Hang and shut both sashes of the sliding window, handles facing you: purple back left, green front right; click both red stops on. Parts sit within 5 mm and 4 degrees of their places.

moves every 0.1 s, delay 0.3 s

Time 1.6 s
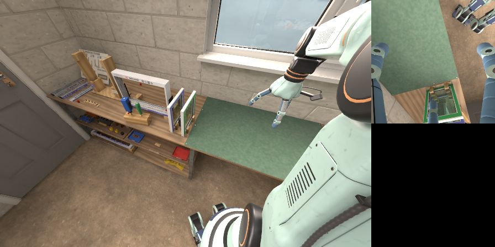C549 R590590350501600500405501469142t500418647i571541647m429541647e552509274

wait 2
B501501500
B501503499
B502504498
B502506498
B503507498
B503508497
B504509497
B505511496
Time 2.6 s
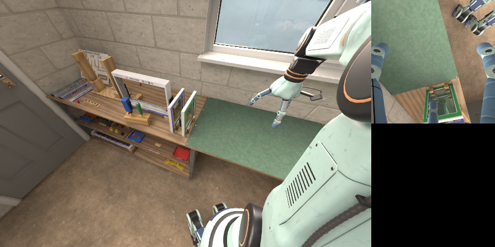C549 R590590350500600500405501469142t500418647i571541647m429541647e552509273

B505512496
B505513496
B506514495
B507515494
B507517494
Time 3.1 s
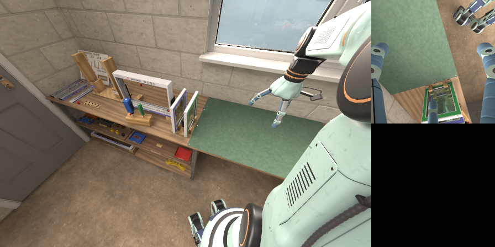C549 R590590350500600500405501469142t500418647i571541647m429541647e552509273

B508518494
B509519493
B509521493
B509522493
B509523492
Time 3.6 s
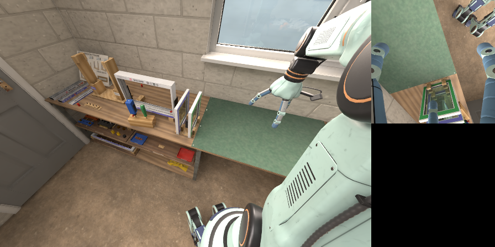C549 R590590350500600500405501469142t500418647i571541647m429541647e552509274

B510523492
B511524492
B511526491
B512527490
B512528490
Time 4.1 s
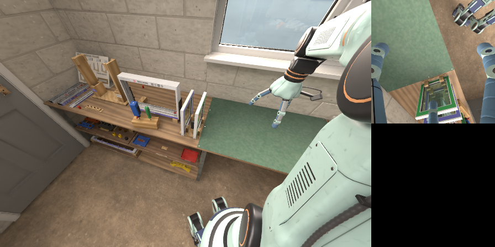C549 R590590350501600500405501469142t500418647i571541647m429541647e552509274

B512529490
B513529490
B514530490
B514531489
B514533488
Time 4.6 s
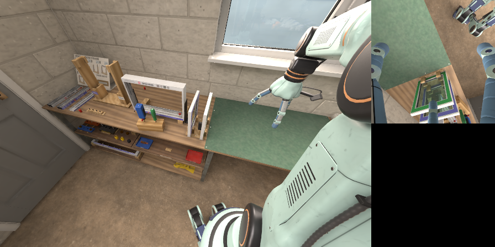C549 R590590350500600500405501469142t500418647i571541647m429541647e552509273

B514534488
B514534489
B515534488
B516535488
B516536488
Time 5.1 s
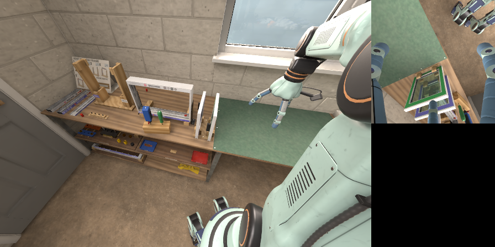C549 R590590350500600500405501469142t500418647i571541647m429541647e552509274

B516536487
B516537487
B516537487
B516537487
B517539487
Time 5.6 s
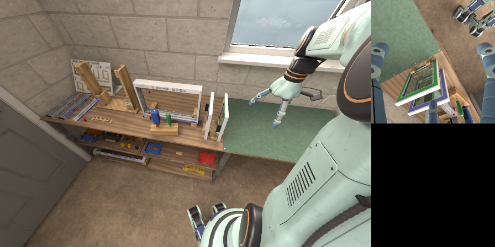C549 R591590350501600500405501469142t500418647i571541647m429541647e552509274

B517539487
B517540486
B517540486
B518539486
B518539486
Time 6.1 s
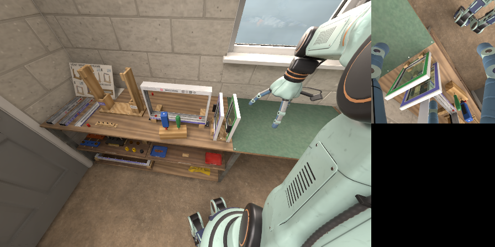C549 R590590350500600500405501469142t500418647i571541647m429541647e552509274

B518540486
B517540486
B517541486
B517540486
B518540486
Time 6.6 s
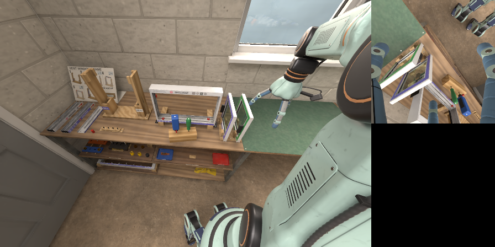C549 R590590350500600500405501469142t500418647i571541647m429541647e552509273

B518541486
B518541486
B518540486
B518540486
B517540486
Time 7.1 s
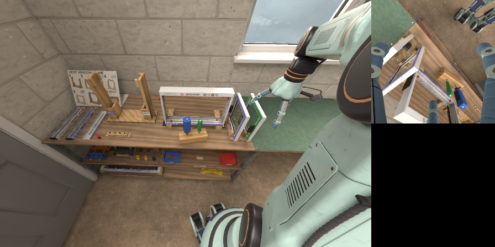C549 R590590350500600500405500469142t500418647i571541647m429541647e552509273

B517540486
B517539486
B517539487
B517539487
B517539487
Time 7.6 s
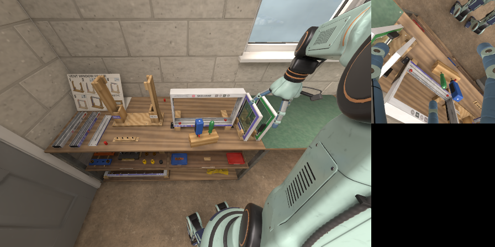C549 R591590350500600500405501469142t500418647i571541647m429541647e552509274

B517538487
B516537487
B516536487
B516536487
B516536487
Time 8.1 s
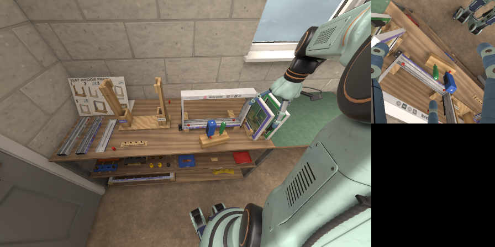C549 R591590350501600500405501469142t500418647i571541647m429541647e552509274

B515535488
B515535488
B515534488
B514533489
B514532489
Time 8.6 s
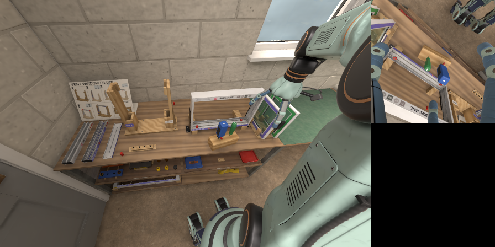C549 R591590350501600500405501469142t500418647i571541647m429541647e552509273

B514531489
B513530489
B512529490
B512529490
B512528491
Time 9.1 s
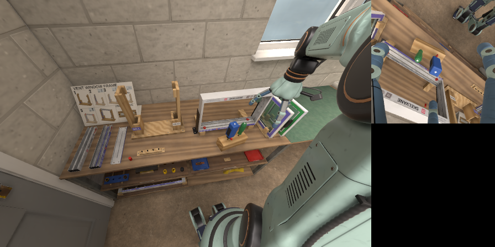C549 R590590350500600500405501469142t500418647i571541647m429541647e552509274

B512526491
B511525491
B511525491
B510524492
B510523492
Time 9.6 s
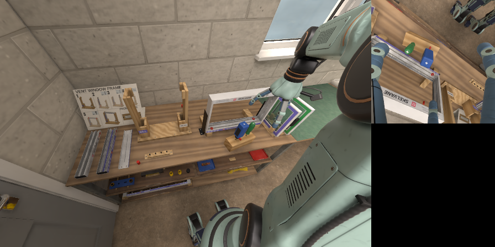C549 R591590350501600500405501469142t500418647i571541647m429541647e552509274

B509521493
B509520493
B508519493
B508518494
B507516495
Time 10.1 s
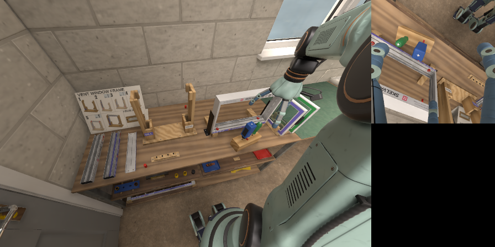C549 R590590350501600500405501469142t500418647i571541647m429541647e552509273

B506515495
B506514495
B506513495
B505512496
B504511496
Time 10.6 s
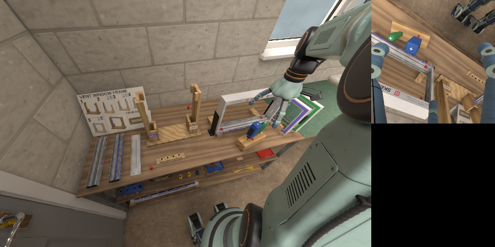C549 R590590350501600500405501469142t500418647i571541647m429541647e552509273

B504509497
B504508497
B503506498
B502505498
B501504499
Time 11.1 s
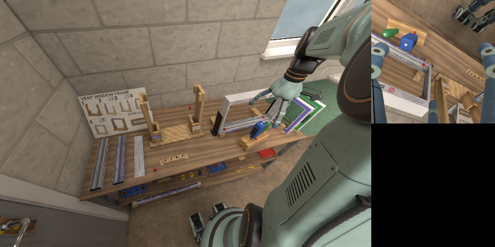C549 R591590350501600500405501469142t500418647i571541647m429541647e552509274

hold
B501501500
hold
hold
hold
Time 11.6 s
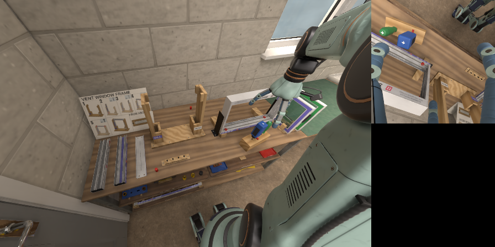C549 R591590350501600500405501469142t500418647i571541647m429541647e552509274

hold
hold
hold
R489506499501505503500t500508500i493496500m507496500
R476514498503511507500t500512500i490494500m510494500
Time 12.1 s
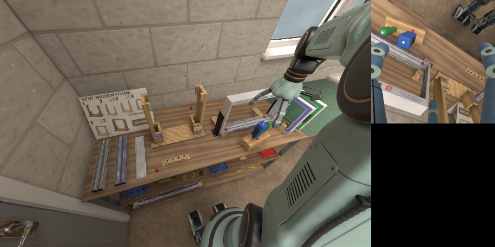C549 R590590350501600500405501469142t500418647i571541647m429541647e552509274

R463521497504517510500t500511500i490495500m510495500
R454526496505521513500t500508499i491495499m509495499
R450529496505523515500t500506500i491495500m509495500
R449528496504524516500t500505500i491494500m509494500
R448527497503525516500t500506500i490494500m510494500
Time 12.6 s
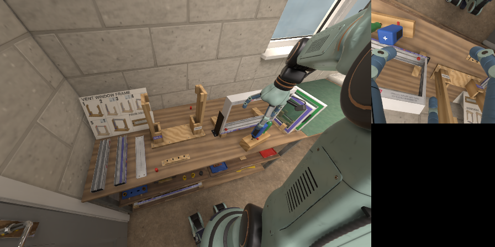C549 R578597349490599506401490488123t500431647i560535647m440535647e550508271

R449524497503524515500t500507500i490494500m510494500
R449524497502524515500t500508500i490494500m510494500
R450523496500525515500t500508500i490494500m510494500
R452523494497526513500t500508500i490494500m510494500
R452524492495526510500t500508500i489494500m511494500
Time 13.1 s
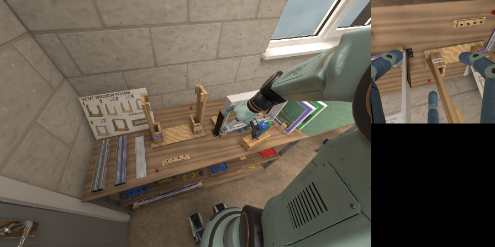C549 R549612347469592522412463530093t500441647i545526647m455526647e547507264

R450524489493526508500t500508500i489494500m511494500
R449523487492526507500t500511500i489494500m511494500
R450522486492524506500t500512500i495497500m505497500
R452521486492523505500t500512500i495497500m505497500
R454520486493522505500t500512500i496498500m504498500
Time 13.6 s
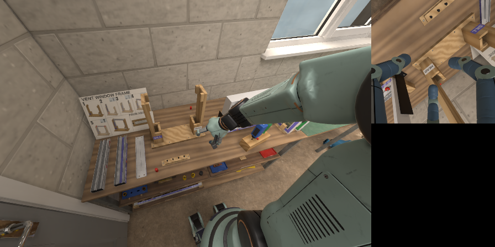C549 R522625343466588532446454570061t500454647i530517647m470517647e546506263

R456520485493522505500t500504499i494497498m506497498
R457520483494522506500t500515494i479488490m521488490
R458520482495522506500t500505499i495497498m505497498
R461521479496522506500t500516495i484491492m516491492
R462521477497521506500t500497503i511506505m489506505
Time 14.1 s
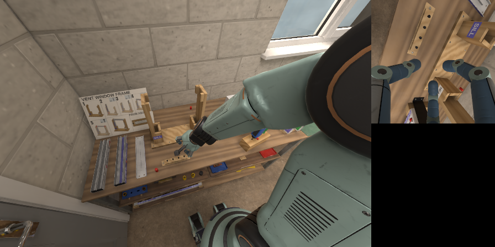C549 R497637334472590534486461591036t500470646i521512646m479512646e541508270

R463520476498521508500
R463521474499522509500
R464523474500523509500
R466526475500522510500
R471532484500518508500
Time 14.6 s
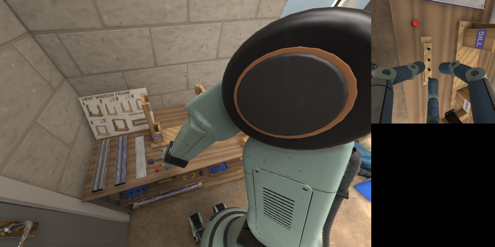C549 R476649322477589540530468590030t500475646i519511646m481511646e525514279

R477535495501513506500
R486530504501506504500
R494521507
R499511505
hold
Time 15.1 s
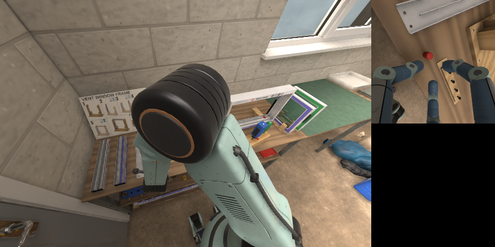C549 R461666314479585548561473574035t500474647i522513647m478513647e500527282

hold
hold
R499504503
R498509506
R496512508
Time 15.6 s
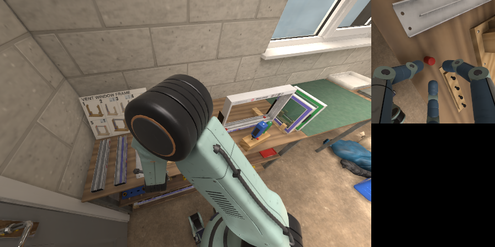C549 R460670316478585548561473574035t500474647i522513647m478513647e495532285

R496514509
R496514509500501500500
R497512508
R498509506
R498506504
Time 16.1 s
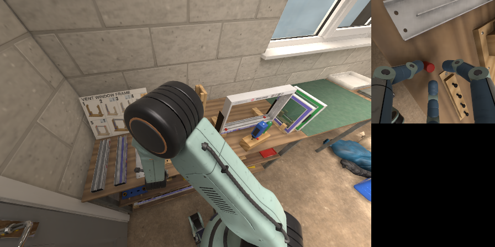C549 R458676320478585548562474574035t500474647i522513647m478513647e492537288

R499503502
hold
R500500500
hold
Rt500506500i495497500m505497500
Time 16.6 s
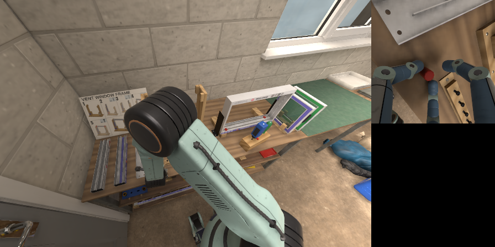C549 R457679322478585548562474574035t500474647i522513647m478513647e490541291

R499500500500499500500t500504500i498499500m502499500
R499499500t500504499i494496498m506496498
Rt500505500i495497500m505497500
Ri496498500m504498500
Ri497498501m503499501
R500499499t500501500i499500500m501499500
R501492497t500503498i496498497m505496497
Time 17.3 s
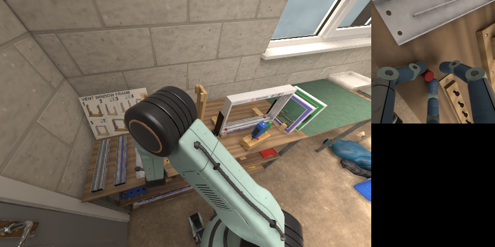C549 R457679322478585548561474574023t500480646i517509646m483509646e490541291

R503484494t500504498i496498497
R504478492t500505498i495497498m506496497
R504476492m504496498
R502484494i498499500
Rm504495498
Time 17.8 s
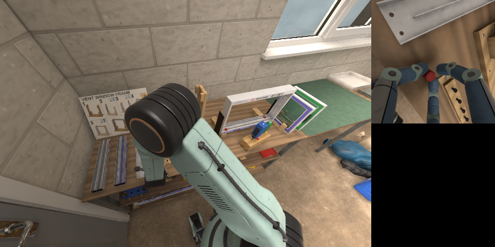C549 R457676321478585548561474574016t500483646i512507644m486509646e492538289

hold
R500500501
R502499502
R512497507500499500500
R524495515500498500500m503494498
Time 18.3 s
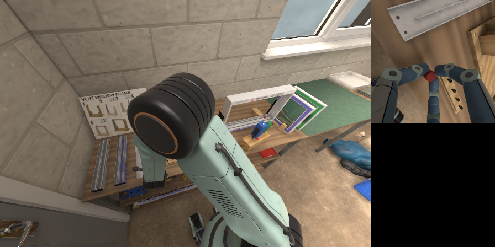C549 R458669318478585548561473574014t500483646i510506644m486509646e496532285

R539493525499497501500
R550492532499496501500
R555493535500496501500
R554494534500496500500
R554494533499497499500
